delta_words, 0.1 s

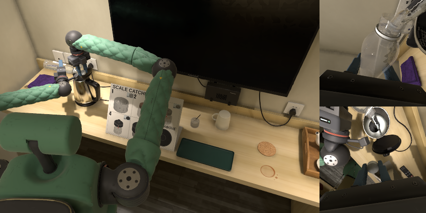R -431 906 1186, 0 100 0, 66 0 75, 29. L -602 959 1318, -30 -7 95, -15 99 3, 54. Base. Camera 1205, 0 70 71, 100 0 0

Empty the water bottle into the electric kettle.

R right 0 close 29 L right 1 up 2 tipleft 2 close 4 B500500500
